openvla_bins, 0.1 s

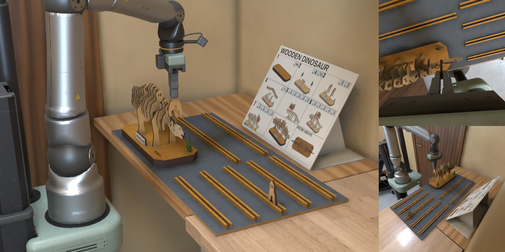R -44 -94 1792, 3 94 34, 26 32 -91, 5. Base. Camera 750, -3 -94 -34

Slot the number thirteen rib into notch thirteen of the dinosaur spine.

126 132 132 128 119 125 1 128 128 128
